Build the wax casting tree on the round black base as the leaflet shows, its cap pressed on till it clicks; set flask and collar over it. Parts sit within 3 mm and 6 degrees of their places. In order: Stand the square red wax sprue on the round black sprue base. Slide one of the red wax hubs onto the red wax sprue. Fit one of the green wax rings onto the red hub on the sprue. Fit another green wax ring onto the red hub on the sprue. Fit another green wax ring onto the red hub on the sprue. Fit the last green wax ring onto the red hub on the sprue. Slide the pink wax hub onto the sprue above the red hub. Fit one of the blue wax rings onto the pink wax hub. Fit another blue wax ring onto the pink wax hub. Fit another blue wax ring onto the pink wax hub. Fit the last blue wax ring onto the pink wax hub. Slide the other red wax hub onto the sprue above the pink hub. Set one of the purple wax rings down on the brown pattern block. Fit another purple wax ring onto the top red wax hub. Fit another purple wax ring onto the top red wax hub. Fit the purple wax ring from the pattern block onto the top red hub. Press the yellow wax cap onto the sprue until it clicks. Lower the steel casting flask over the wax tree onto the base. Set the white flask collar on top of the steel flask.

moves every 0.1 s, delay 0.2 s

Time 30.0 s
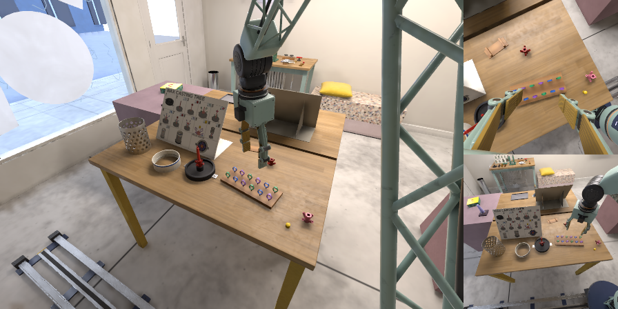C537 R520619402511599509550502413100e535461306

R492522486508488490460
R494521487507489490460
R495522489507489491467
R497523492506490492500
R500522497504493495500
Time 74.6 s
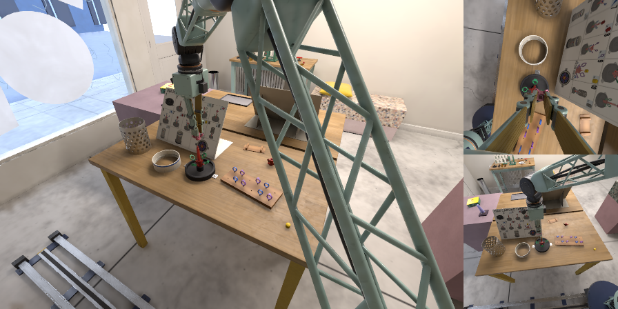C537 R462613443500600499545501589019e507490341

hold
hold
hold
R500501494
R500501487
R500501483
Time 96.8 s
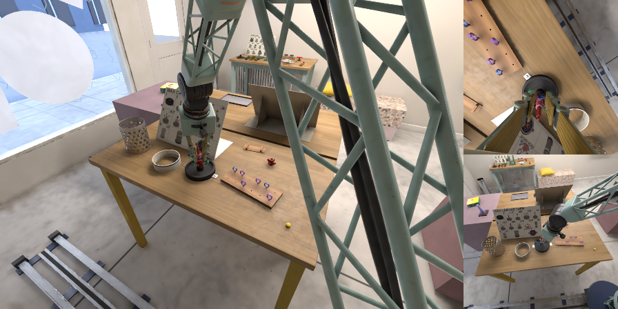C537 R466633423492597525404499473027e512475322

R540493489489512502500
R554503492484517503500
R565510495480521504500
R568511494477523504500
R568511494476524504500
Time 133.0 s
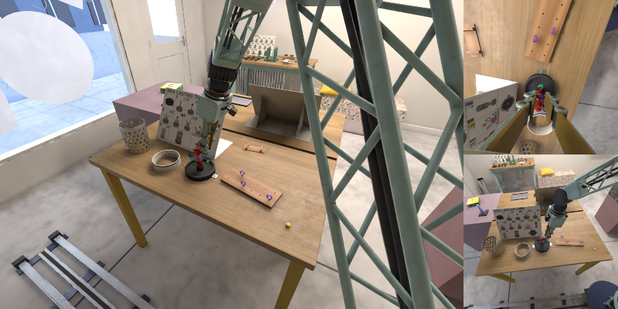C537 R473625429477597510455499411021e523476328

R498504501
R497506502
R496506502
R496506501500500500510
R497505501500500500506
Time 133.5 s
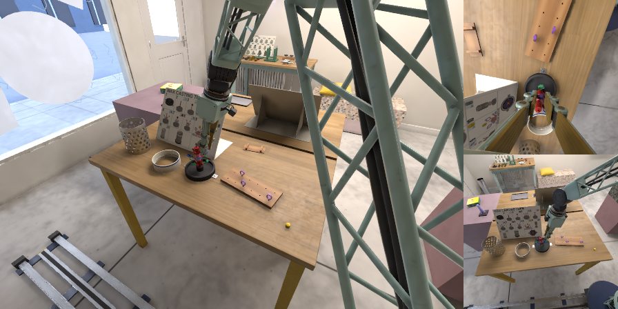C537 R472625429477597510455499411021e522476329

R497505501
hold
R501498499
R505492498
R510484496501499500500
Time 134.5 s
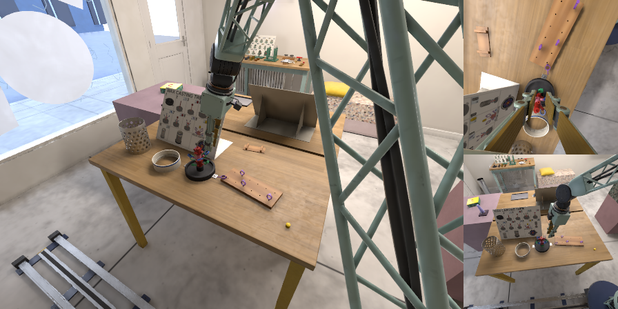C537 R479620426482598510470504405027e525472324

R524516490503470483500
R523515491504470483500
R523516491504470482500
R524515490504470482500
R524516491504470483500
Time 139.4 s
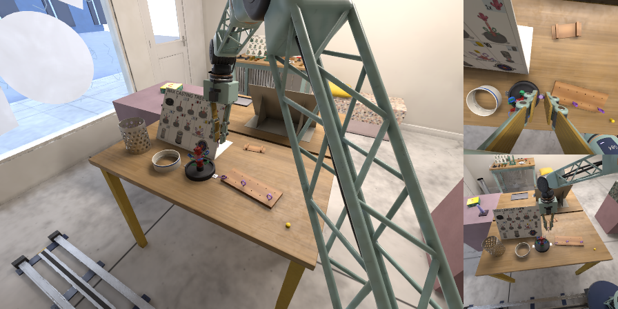C537 R485622444493598483586498449021e521494350

R472496514490498508500
R477506502494499506500
R485512493497500504500
R492511491
R496509494
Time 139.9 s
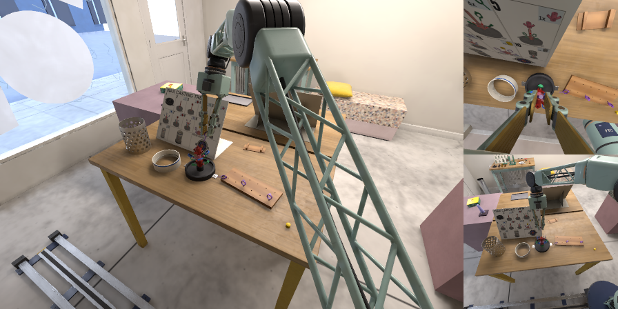C537 R471619450482592466588500453021e517516367

R497505496
R498503497
hold
hold
hold
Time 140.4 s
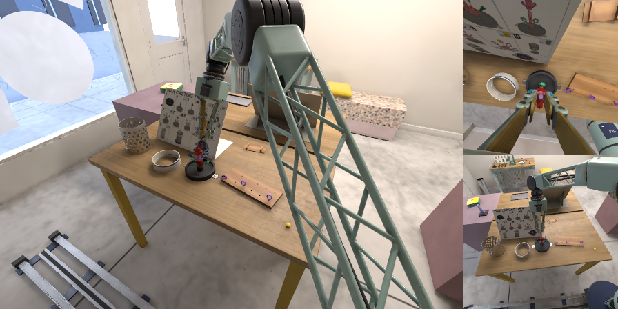C537 R469623447481592466588501453021e517515366

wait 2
R500502499
R500504497
R499504497
R499503497
R498502498
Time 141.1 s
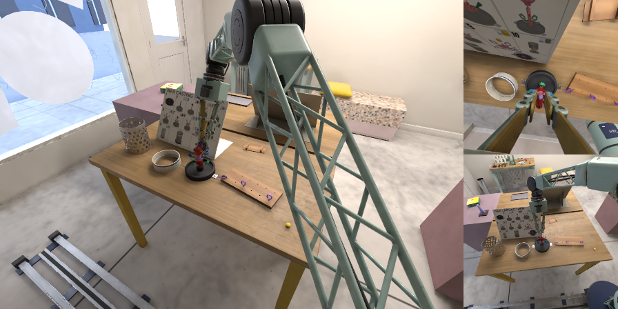C537 R469624447481592466588501453021e516514366

R498502498
R499502498
R499502498
hold
R500501499
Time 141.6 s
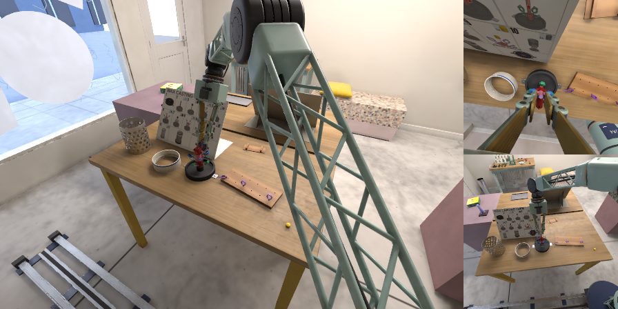C537 R468625445481592466588501453021e516514365

hold
R500500500
hold
hold
hold
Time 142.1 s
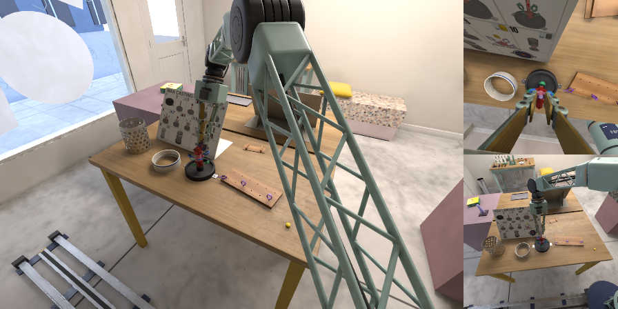C537 R468625445481592466588501453021e516513365

hold
R499502498
R499503497
R498503497
R499502498500500500510
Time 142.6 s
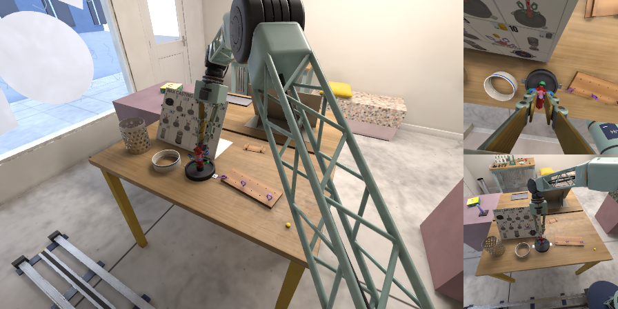C537 R468626445481592466588501453021e516513365

R499502499500500500506
hold
hold
R500498501
R503492505
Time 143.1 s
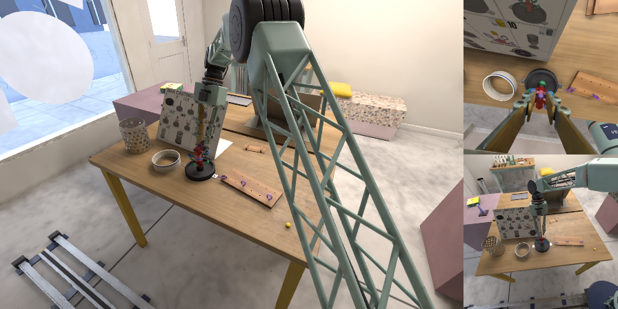C537 R468627444481592466588501453027e516513365

R506485508
R511480505502501498500
R515480499504501497500
R520485486507501496500
R524495474509502494500
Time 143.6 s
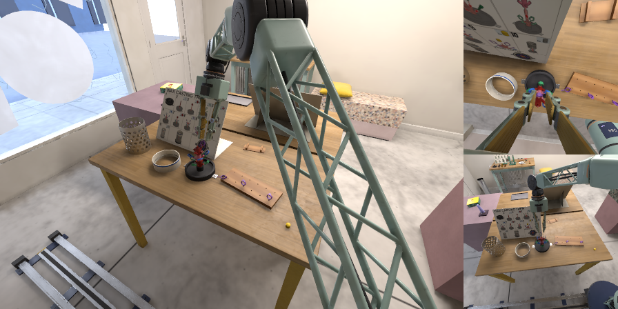C537 R471620446482593468588500452027e517512364

R525499466511503492500
R526503465513503490500
R527507464514503489500
R527511462515503489500
R528517461516504487500
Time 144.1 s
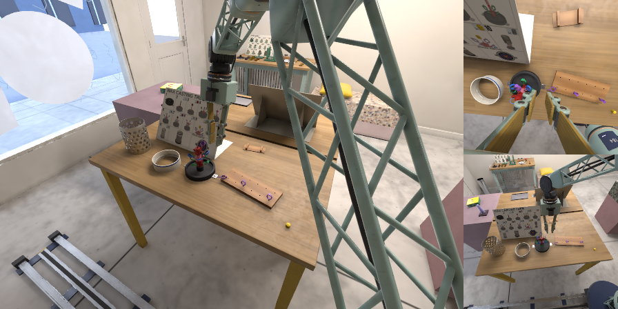C537 R484620431492599487585500448027e521488343

R528520461516504487500
R525520464515503488500
R524519466513503489500
R522520469512503490500
R522522472510503491500
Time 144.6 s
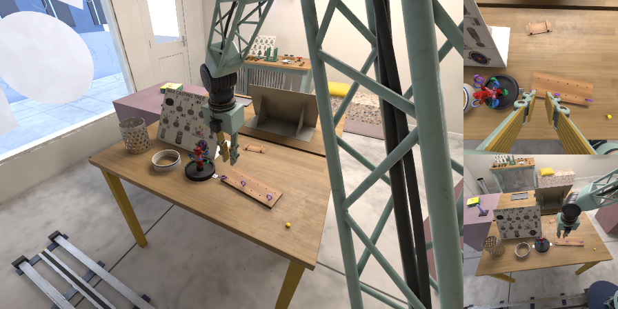C537 R499630411510598515581501442027e522469318

R518522479507502492500
R513522490504502494500
R508520498502501497500
R505516502
R503510502
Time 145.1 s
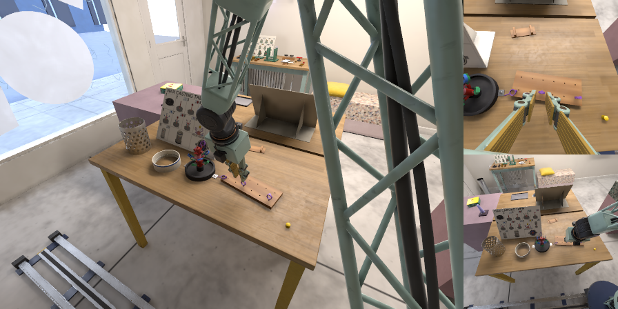C537 R508641401522593529579501439027e519466312

R501506502
R501504502500500499500
hold
hold
hold
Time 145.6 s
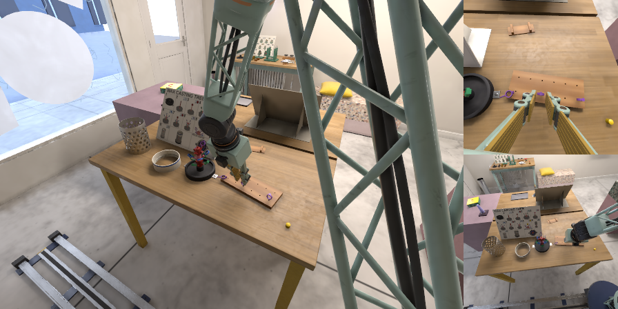C537 R510645402523593529579500439027e518469316

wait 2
R501506501
R503512504
R504515505
R503512504
R502509503
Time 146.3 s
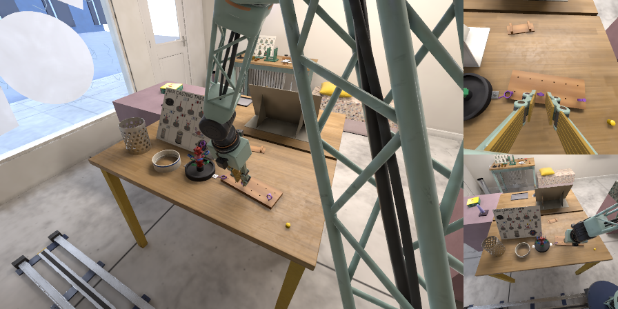C537 R510648402523593529579500439027e517471319

R502506502
R501503501
hold
R500500500
R500499500500500500473
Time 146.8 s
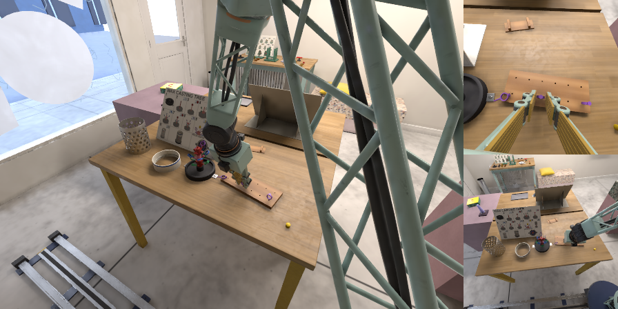C537 R511653404523593529579500438027e516473323

R500500500
hold
hold
hold
hold
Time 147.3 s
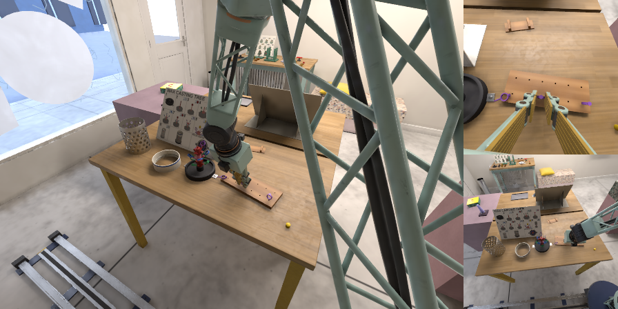C537 R511652404523593529579500438021e516473323

R500493500
R500486500
R500478500
R499476501499499500500
R493473503496494499500
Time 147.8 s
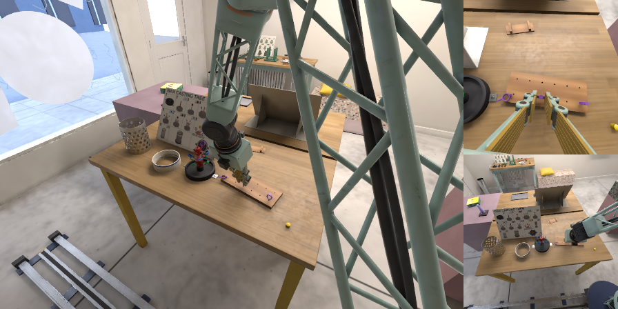C537 R511648404523593530579500439021e517472320

R485473506494489498500
R476477510491485498500
R469481513490482498500
R465484514489479498500
R464485514488477498500
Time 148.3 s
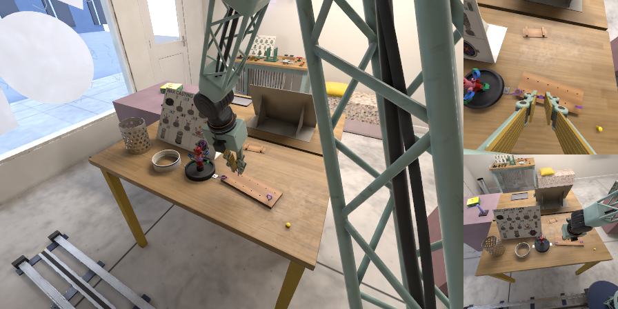C537 R504635407521595524589492454021e519467314

R463484515487476498500
R461485515486474498500
R459484515485472498500
R459485515485472498500
R459485515485472498500
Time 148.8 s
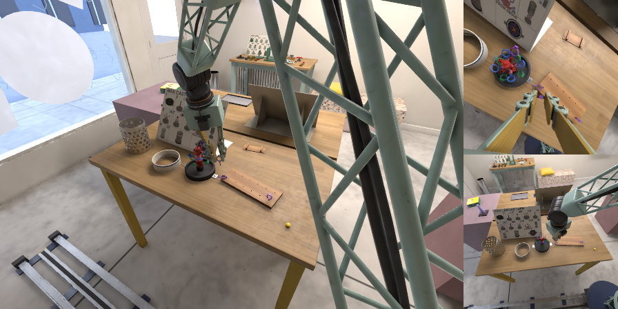C537 R484625414518598509598482501021e512473320

R458486516485471497500
R458488519485471497500
R459491523485472497500
R464494527486475497500
R470499529488478497500
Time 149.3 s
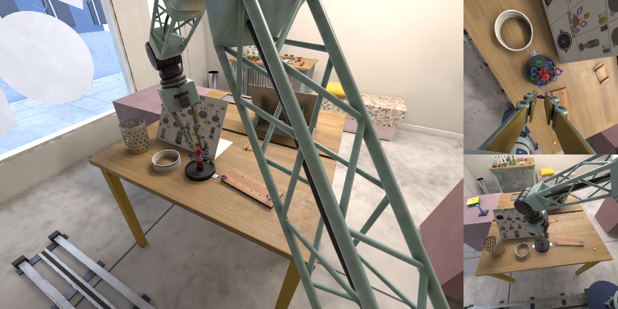C537 R462617423523597492582485555021e499487333

R475502530490480497500
R478505529492482498500
R482507528493485498500
R491510521495489498500
R501516510497494498500
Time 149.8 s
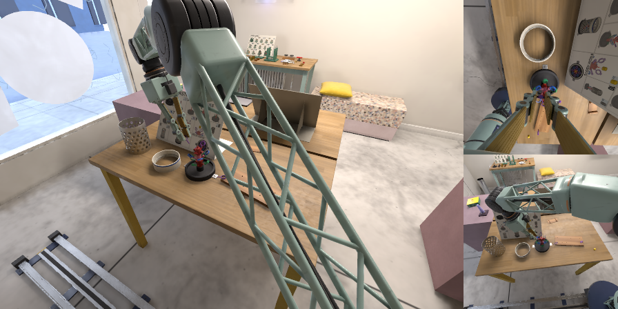C537 R447615438531593483555497584021e483515352

R508516501
R508513498501499500500
R506507497
R504504498
R503502499
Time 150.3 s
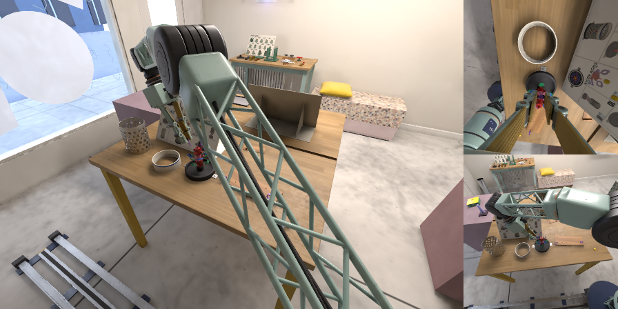C537 R448622442535592482547500588021e480526358

R501501500
hold
hold
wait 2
R501502499
R502503498
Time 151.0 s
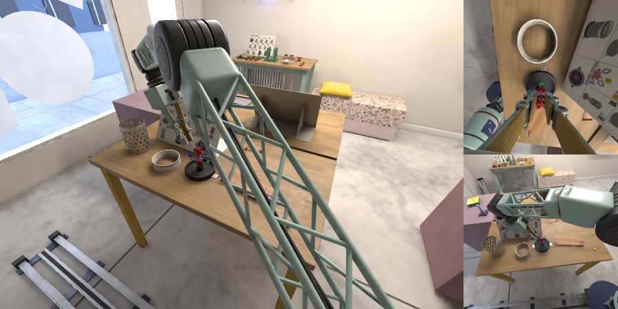C537 R449623441534592482547499588021e481524357

R503503498
R503502498
R502503499
R502503499
R502502499
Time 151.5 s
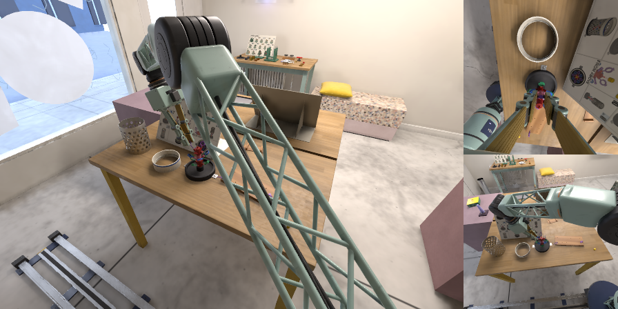C537 R451624440534592482547499588021e481522356

R502501499
R501501500
hold
hold
hold
